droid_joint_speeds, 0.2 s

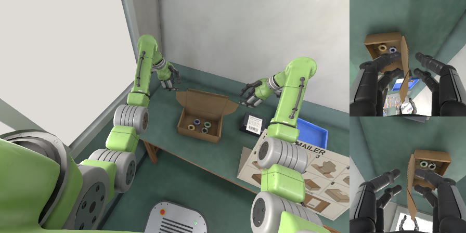R joints 9 31 43 44 73 -133 -133, 680 -186 1040, 22 37 -90, -97 1 -24, 26, tips 18 -21 147, 18 21 146, -18 21 147, -18 -21 147. L joints 8 32 43 41 73 -132 -135, 684 178 1042, 22 -38 -90, 97 -2 24, 26, tips 19 21 147, 18 -21 146, -18 -20 146, -18 21 146. Torso joints 735. Base. Camera 107 19 1572, 57 16 -81, 26 -96 0

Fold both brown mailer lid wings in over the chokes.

[-0.11, 0.05, -0.41, 0.08, -0.33, 0.45, -0.35, 0.79, 0.000, 0.000, 0.000, 0.000, 0.000, 0.000, 0.000, 0.000, 0.000, 0.000, 0.000, 0.000, -0.11, 0.04, -0.42, 0.10, -0.36, 0.49, -0.34, 0.79, 0.000, 0.000, 0.000, 0.000, 0.000, 0.000, 0.000, 0.000, 0.000, 0.000, 0.000, 0.000, 0.000, 0.000, 0.000, 0.00]
